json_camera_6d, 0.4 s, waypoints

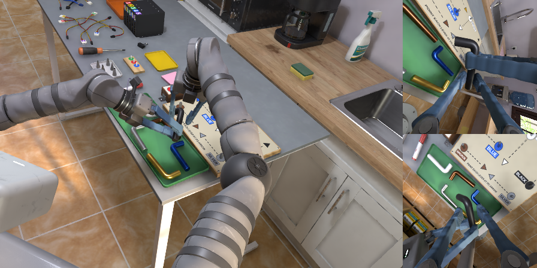R -62 -54 1032, -27 55 79, 95 27 14, 36. L -78 -9 1011, 73 44 53, 67 -28 -69, 17. Camera 841, 15 -72 -67
{"right": {"position": [-0.062, -0.054, 1.032], "rotation": [0.129, -0.789, 0.600, 0.953, 0.266, 0.145], "gripper": 0.036}, "left": {"position": [-0.078, -0.009, 1.011], "rotation": [0.155, -0.855, 0.495, 0.667, -0.279, -0.691], "gripper": 0.017}}

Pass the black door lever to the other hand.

{"right": {"position": [-0.062, -0.053, 1.034], "rotation": [0.129, -0.790, 0.599, 0.953, 0.266, 0.144], "gripper": 0.000}, "left": {"position": [-0.078, -0.009, 1.011], "rotation": [0.155, -0.856, 0.494, 0.667, -0.278, -0.692], "gripper": 0.000}}
